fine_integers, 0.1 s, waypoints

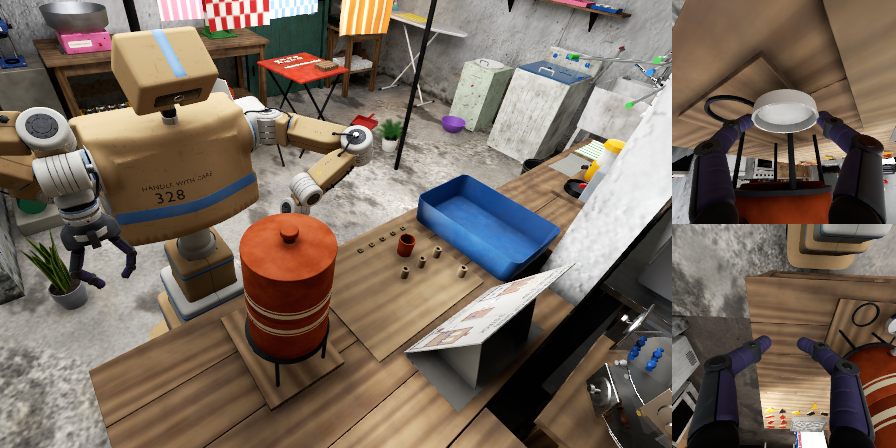R 311 -255 305, 12 0 -99, 0 100 0, 30, tips 0 -23 146, 0 23 146. L 384 145 65, 46 -31 -84, 56 83 0, 71, tips 0 46 146, 0 -42 147. Base. Camera 948 -236 907, -56 51 -65, 62 78 9
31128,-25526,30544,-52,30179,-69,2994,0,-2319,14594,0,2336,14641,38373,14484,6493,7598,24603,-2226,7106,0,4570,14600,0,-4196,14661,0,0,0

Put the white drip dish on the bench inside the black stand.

31130,-25528,30531,-256,30187,-59,3105,0,-2278,14516,0,2330,14635,35156,7535,5593,9685,24065,-2862,5609,0,3333,14510,0,-2416,14457,8,-68,-1
